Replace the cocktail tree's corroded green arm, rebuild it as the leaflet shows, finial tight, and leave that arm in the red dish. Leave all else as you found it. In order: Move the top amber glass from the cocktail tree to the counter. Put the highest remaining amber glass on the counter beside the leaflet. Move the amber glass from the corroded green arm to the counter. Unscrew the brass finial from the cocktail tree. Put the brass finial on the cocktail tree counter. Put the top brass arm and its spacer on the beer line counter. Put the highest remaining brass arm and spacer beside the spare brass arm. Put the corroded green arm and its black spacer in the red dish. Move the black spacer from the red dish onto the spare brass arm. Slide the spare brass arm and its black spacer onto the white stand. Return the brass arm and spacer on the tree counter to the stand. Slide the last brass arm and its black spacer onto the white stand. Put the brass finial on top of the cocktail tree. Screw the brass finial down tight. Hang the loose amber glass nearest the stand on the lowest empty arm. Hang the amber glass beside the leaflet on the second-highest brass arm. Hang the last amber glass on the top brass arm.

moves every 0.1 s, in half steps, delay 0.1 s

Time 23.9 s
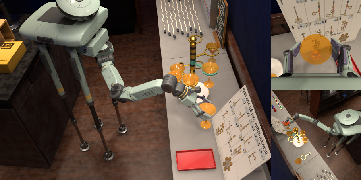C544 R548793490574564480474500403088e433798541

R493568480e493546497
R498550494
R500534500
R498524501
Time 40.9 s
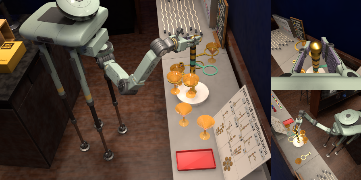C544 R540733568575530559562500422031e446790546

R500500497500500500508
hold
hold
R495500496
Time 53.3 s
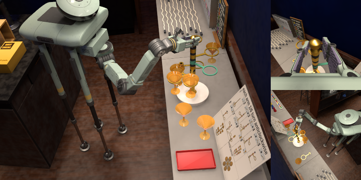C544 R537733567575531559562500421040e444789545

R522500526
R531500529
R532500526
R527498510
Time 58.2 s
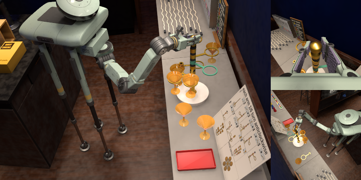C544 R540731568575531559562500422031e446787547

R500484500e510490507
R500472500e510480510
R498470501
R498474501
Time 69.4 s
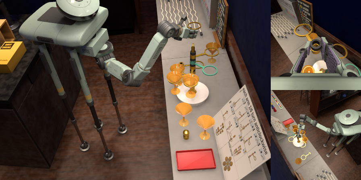C544 R541743596558556559571500430029e454782552

R504556591
R505562588502502499500e513550501
R504564581e515550504
R503570579e514548505
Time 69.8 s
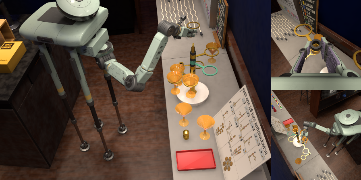C544 R542756616559555558570499429029e456793552

R502576575501500502500e511548505
R503582569501502502500
R503586562
R501588556500502500500
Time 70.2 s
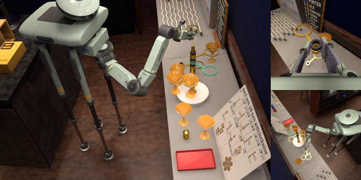C544 R543777633560556558569500428029e458804553

R502590553
R502594550e503560510
R502594548500500500500e502562513
R502594550500502500500e502558516
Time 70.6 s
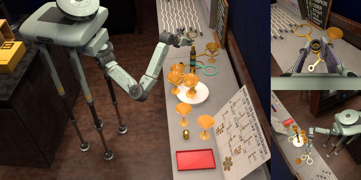C544 R543795643560556557569500427029e458817556

R500594552e500556517
R501592549500502500500e499556518
R502590543
R501584536
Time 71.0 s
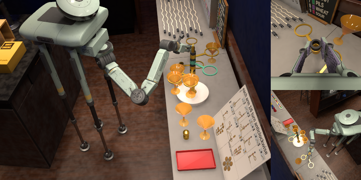C544 R544816654561556556568500426029e458829560

R500572520
R499552506
R499536498
R499524498
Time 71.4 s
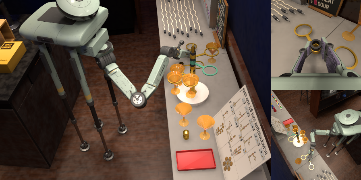C544 R544829657561556556568500426029e455837561

R500512500
hold
R500500500
hold
R500500500500500500518
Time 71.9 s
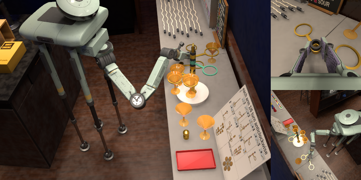C544 R544830657561555556568500426029e454838562

hold
hold
hold
hold
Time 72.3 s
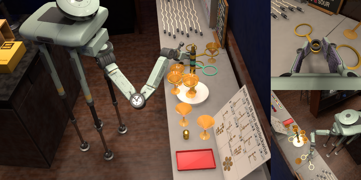C544 R544830657561555556568500426047e454838562

hold
R499498498
R493484493
R485466486
R478446476500502500500
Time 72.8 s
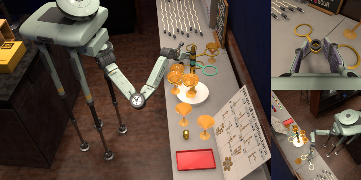C544 R542827655561555556568500426047e454837560

R476430463500506500500
R480426448500512500500
R486426433500520497500
R492428424502524496500
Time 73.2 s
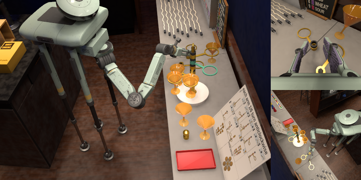C544 R538813646566555552562499422047e451828554

R494430420502526496500
R494430420500528497500
R493428419499528496500
R493428419501528494500
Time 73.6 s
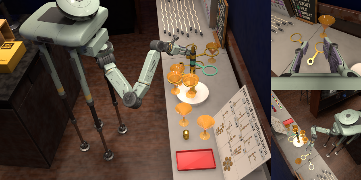C544 R536795626578552535542498409047e446819548

R494430420502526496500
R494430420500526497500
R494430420500528497500
R494430420501528494500
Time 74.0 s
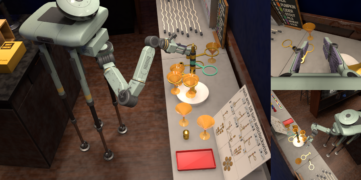C544 R535781611584550522526498403047e440808544

R493428419501528494500e483456490
R493430419500528497500
R494430420500526497500
R493428419501528494500
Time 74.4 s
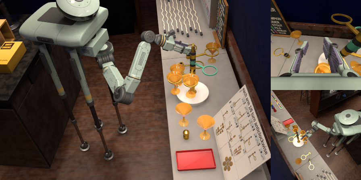C544 R533765593588548504505499400047e436798541

R492432421501528494500
R492434424499526496500
R494438430499524496500
R494452447500518497500
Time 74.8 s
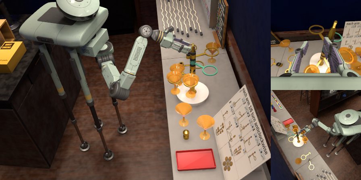C544 R532750575588545486485499401047e432787541

R497470465500512497500
R500486483
hold
hold
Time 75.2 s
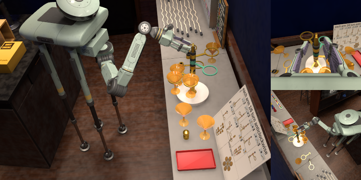C544 R531745569588544480478500402047e431785541

hold
R509516499500502500500
R519530496
R525540494
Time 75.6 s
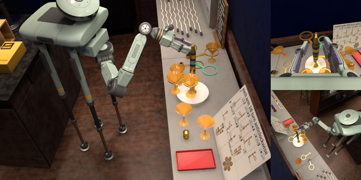C544 R533748569588543479477500403047e432786541

R528542494
R525538494e513530501
R519528496
R509516499
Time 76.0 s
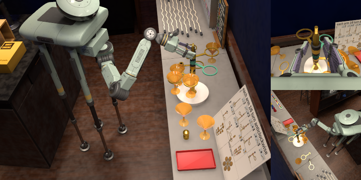C544 R539756567588543479477500403047e433792541

hold
R500500500
hold
R500500500500500500460
R500500500500500500460
R500500500500500500460
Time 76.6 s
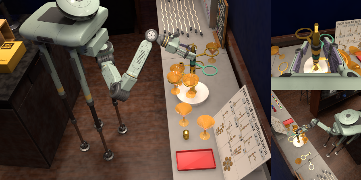C544 R539756567588543479477500403046e433793541

R500500500500500500460
R500500500500500500463
hold
hold
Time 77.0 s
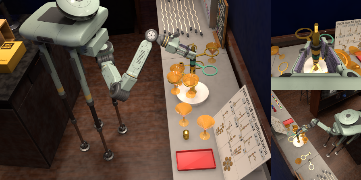C544 R539756567588543479477500403029e433793541

hold
R500498500
R500486500
R500472500
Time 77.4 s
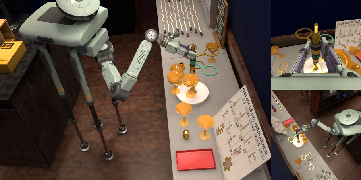C544 R539756567588544479477500403029e434792541

R500456500500500500500
R500446500
R498438501
R498434501
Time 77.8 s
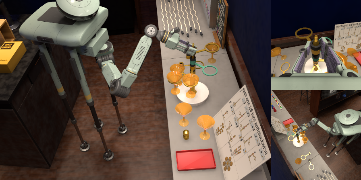C544 R539744567587544479477500403029e436783543

R500434500
R500436500
R498448501
R498466501
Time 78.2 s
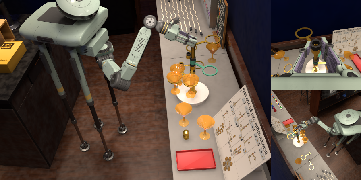C544 R539731567587544480477500403029e438773546

R500484500
hold
hold
R509498519
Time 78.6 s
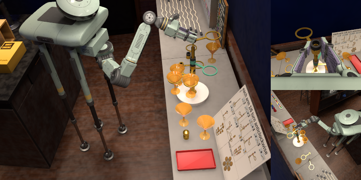C544 R539729567587544479477500403029e438772547

R518500541e525492514
R528510566e537492520
R535526579
R532554571500502500500
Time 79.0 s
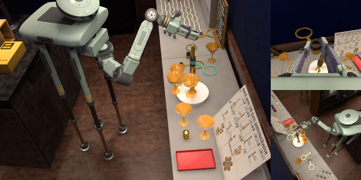C544 R544732580587544479477500403029e445770551

R524582557
R519598543502500499500
R516600535502500499500
R515602534
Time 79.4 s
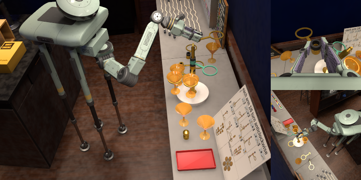C544 R549752591587543478476500403029e448779549

R513600532500500500500
R513604532e514556499
R515604534
R516600533500502500500
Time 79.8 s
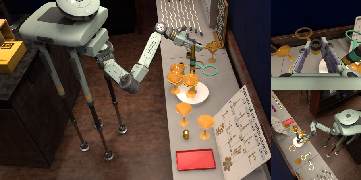C544 R552773597587543478475500403029e450792549

R513600532
R513602535
R515600534
R515602534
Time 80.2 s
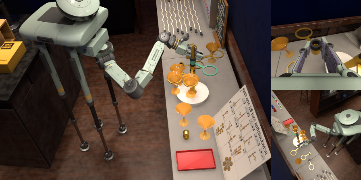C544 R555795605587543477474500403029e454803550

R513602532
R513598528501502502500
R510590525
R506574515500500500500
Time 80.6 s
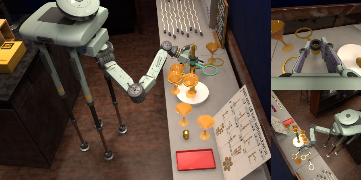C544 R559820612587544476473500404029e457814554

R502558506e494526502
R497538500
R497526500
R500512500
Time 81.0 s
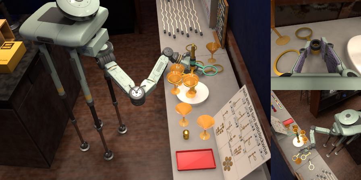C544 R559829613587543476474500404029e455819554

hold
hold
R500500500500500500518
hold
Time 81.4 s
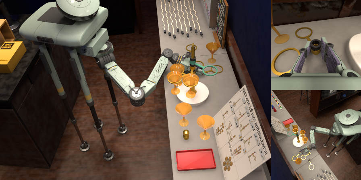C544 R559830613587543476474500404029e455819554

hold
hold
hold
hold
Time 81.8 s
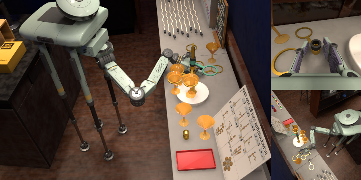C544 R559830613587543476474500404047e455819554

R494492502
R485476503
R474456504
R463438507501500502500
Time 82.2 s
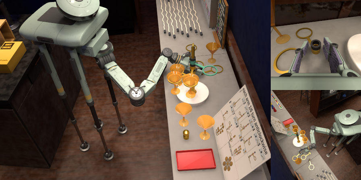C544 R556825613587543476474500403047e455817553

R458422501501500504500
R460410489501500504500e493446487
R464406481502500506500
R466402477502500506500
